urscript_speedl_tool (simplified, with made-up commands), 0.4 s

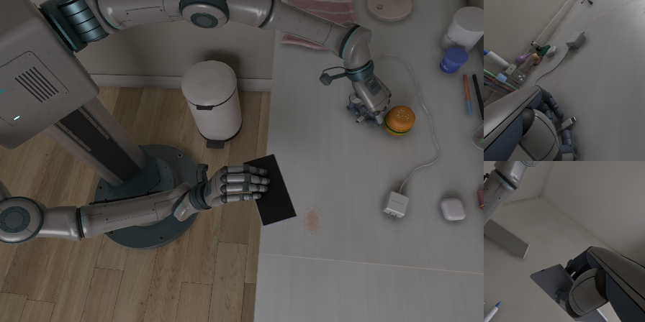R -10 641 249, 100 1 1, 1 -100 -1, 3, tips 15 40 121, 24 57 120, 3 59 125, -13 60 120, -27 59 108. L 261 769 462, 0 100 1, -68 -1 73, 7, tips 18 -29 104, 18 -66 104, 6 -36 86, -8 -32 78, -18 -31 70. Camera 766, -7 91 41, 100 8 0

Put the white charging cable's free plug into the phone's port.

right: speedl(in_tool([0.000, 0.000, 0.000, 0.00, 0.00, 0.00]), a=5)
right: rq_move(255)
right: set_thumb([0.000, 0.000, 0.000])
right: set_index([0.000, 0.000, 0.000])
right: set_middle([0.000, 0.000, 0.000])
right: set_ring([0.000, 0.000, 0.000])
right: set_little([0.000, 0.000, 0.000])
left: speedl(in_tool([0.000, 0.000, 0.006, 0.00, 0.00, 0.00]), a=5)
left: rq_move(246)
left: set_thumb([-0.001, -0.014, 0.001])
left: set_index([0.001, 0.013, -0.001])
left: set_middle([0.000, 0.000, 0.000])
left: set_ring([0.000, 0.000, 0.000])
left: set_little([0.000, 0.000, 0.000])
